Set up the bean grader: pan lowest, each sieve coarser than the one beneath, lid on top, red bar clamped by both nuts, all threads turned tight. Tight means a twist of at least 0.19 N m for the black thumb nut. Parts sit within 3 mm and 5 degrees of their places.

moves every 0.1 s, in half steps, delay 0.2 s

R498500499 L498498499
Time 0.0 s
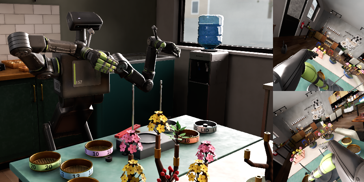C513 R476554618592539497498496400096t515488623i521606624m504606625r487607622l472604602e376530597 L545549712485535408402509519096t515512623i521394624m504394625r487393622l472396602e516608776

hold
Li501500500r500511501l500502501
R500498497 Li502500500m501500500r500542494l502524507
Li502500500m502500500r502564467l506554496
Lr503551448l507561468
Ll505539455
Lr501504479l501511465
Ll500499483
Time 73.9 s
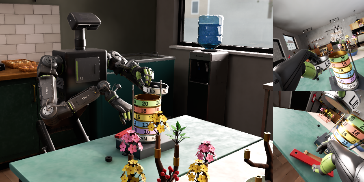C513 R492633646518598505584487448046t515517624i523577625m506577625r490540566l478539560e396619632 L510582648515566427445567550007t516464624i524437625m507447625r490458556l478458551e526613745

L445466416499506499500e467472406
L465476408499506499500e468472425
L495488412e478478452
L518496427e487484470
L527502451e496492487
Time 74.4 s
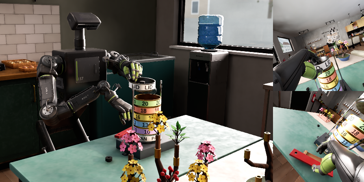C513 R492633646519598505584487448046t515517624i523577625m506577625r490540566l478539560e396618632 L493571625510567426449567554007t515464624i524437625m507447626r490457556l478458551e518606718

L526502472
L517502486
R499498501 L510502493
L507500496
L504500499
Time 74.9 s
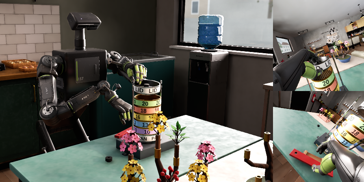C513 R492633646519598505584487448046t515517624i523577625m506577625r490540566l478539560e396619632 L498572614510566426449567554007t515464624i524437625m507446626r490457556l478458551e516604714

Lm499508496
hold
hold
hold
L500496503
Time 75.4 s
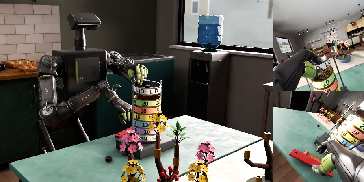C513 R492633646519598505584487448046t515517624i523577625m506577625r490540566l478539560e396619632 L498573613510566426449568553007t515464624i524437625m507447626r490457556l478458551e516604714

R500498503 L501496504
hold
hold
R501498501
hold
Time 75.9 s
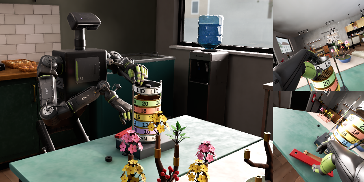C513 R492633646519598505584487448046t515517624i523577625m506577625r490540566l478539560e396619632 L499573613510566426449568553007t515464624i524437625m507447626r490457556l478458551e517604714

L500500503
L499512501493500496500
L499528501489500491500
L497532503489500491500
L497524503492500494500
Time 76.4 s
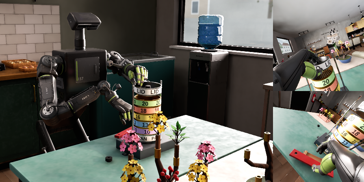C513 R492633646519598505584487448046t515517624i523577625m506577625r490540566l478539560e396619632 L499574613511565425450569552007t515464624i524438625m507447626r490457556l478458551e516605715

L496514504
L496508504501500501500
L496504504504500504500
L496502501506500506500
L499502501504500504500
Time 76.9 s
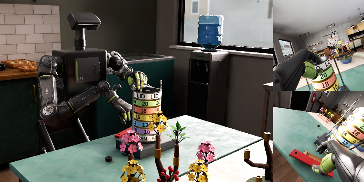C513 R492633646519598505584487448046t515517624i523577625m506577625r490540566l478539560e396619632 L498581613512561422451572549007t515464624i524438625m507447626r490457556l478458551e515611719

R499498501
hold
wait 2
R496514501 L500500500
R492530500499498499500 L499502499t500493498i499503499m499506496
R493534499 L499500499t500498500i500501500m500502499
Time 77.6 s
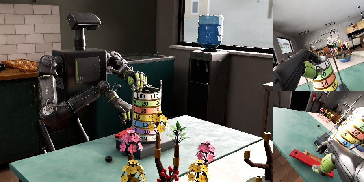C513 R492633646519598505584487448046t515517624i523577625m506577625r490540566l478539560e396619632 L498581613511563423449570551006t515463624i524437625m507447626r490457556l478458551e515611718

R497530500t500506500i500495500m500495500 Lt500501500i500499500m500499500
R499526501 Lt500503500i500497500m500497500
R499520501t500506500i500495500m500495500 Lt499505500i500495500m500495500
R499510501t500504500i500495500m500495500 Lt499511500i500491500m500485499r500502504l501502502
Rt500504500i500495500m500495500 L500494503500500500500i500494500m500488499r500501504l500501503
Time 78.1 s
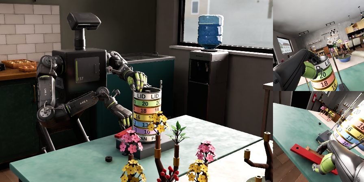C513 R491640646519598505585486449041t515519624i523575625m506575625r490540566l478539560e392622634 L498581613511564424449570551008t516464624i524436625m507445626r490457556l478458551e515611718

Rt500504500i500495500m500495500 L500478503t500505500i500501500m499492500r500502507l501502506e507482493
Rt500504500i500495500m500495500 L500460503m499499500l500501504e509472486
Rt500505500i500495500m500495500 L496448504i500504500r500500503e506470480
Rt500501500i500499500m500499500 L490446510m500501500r500500502l500500502e504472479
Rt500505499i500498500m500498499r500501499l500500499 L476454527r500500502e503480486
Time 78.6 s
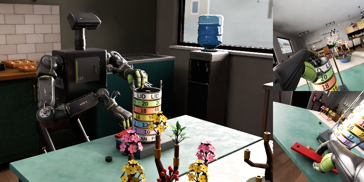C513 R491643646519598505585486449027t515525625i523567625m506567626r490540566l478539560e391622634 L498577613511564424449570551027t515474624i524431625m506432625r490459563l479460556e516608717

Rt500510498i500496499m500496498r500500497l500500497 L464466541e509480494
Rt501513496i499494498m500494497l501500497 L463480542r500500502l500500501e516476502
Rt501512497r500500497 L471490534l500500501e514482503
Rt501513497i499493498m499493498r500500497l501501498 L486494520
Rr500500497l501501498
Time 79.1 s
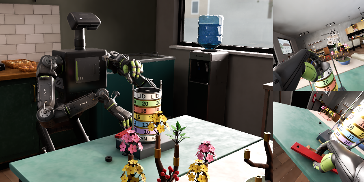C513 R491643646519598505585486449025t515526625i524566626m507566626r490540564l478539558e391622634 L493568619511564424450570551026t515474624i524433625m506433625r490459565l478460558e518601714

Rr500500497l500500498 L499498501
Rm500494498r500500497l500500498
R500494503 L501498504499500501500t500507500i500493500m500493500
R500474500r500501497l500501498 L515498516496504504500t500509500i500491500m500490500
R503448497 L529498530490508507500t500508500i500492500
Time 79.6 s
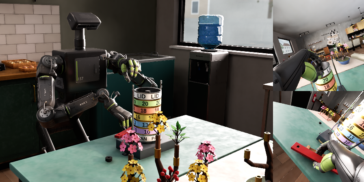C513 R491643646519598505585486449024t515526625i524565625m506565625r490540560l479540554e391622634 L490567622511564424450570551026t515474624i524433625m506433625r490459566l478460559e519600714

R506418492500504500500 L541500538483514511500m500496500
R507398487500508500500r500501499l500501498e543458475 L542500540477518514500
R509390477500512500500e547448473 L539500537476520515500
R510392468500514500500e550446476 L535500533476522515500
R510394465501516499500r499502499e551444481 L534500531476522515500
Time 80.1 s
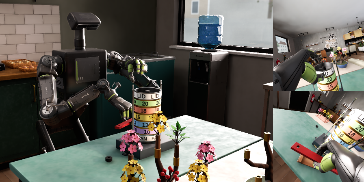C513 R492627644519598504583486446024t515526625i524565625m506565625r490541557l478541552e397616630 L498567629498555417449571548044t515483624i524424625m506423625r490459566l478460559e524607729

R510394465501520499500e551440483 L534502531476522515500
R507390473500522500500 L534500531477524514500
R503390480501522501500e551414483 L537498534476524513500
R510392473500520500500e537402478 L545496543480524511500
R520398461500516500500e521394476 L552496550486524508500
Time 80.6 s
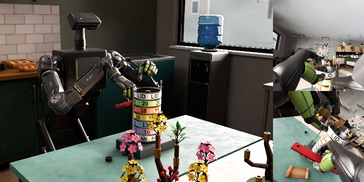C513 R495599635520598501573486433024t515526625i524565625m506565625r490543556l478542551e411601625 L507567637474534410448573543044t515483624i524424625m506423625r490459566l478460559e527612751

R530408448500510500500e520400486 L559488554500518500500
R536418439500506500500e510406490 L559484554517508492500
R537430435e513420499 L549484547526498489500
R534434432e510426504 L535486538527494487500e511424540
R534446435e517438509 L527488530527492487500e507396541
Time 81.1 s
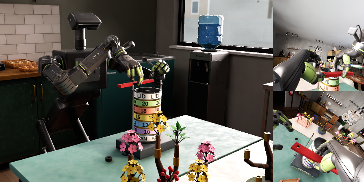C513 R501576625519598499564487425024t515526625i524565625m506565625r490543556l478542551e418574621 L519566648457527414452574547044t515483624i524424625m506423625r490459566l478460559e537592775

R534454438e521448516 L524490530533490488500e504384538
R529466449 L532484536534486486500
R519480465 L529490536535486488500
R511488477 L520488528534488489500
R507494484 L518492524533488488500
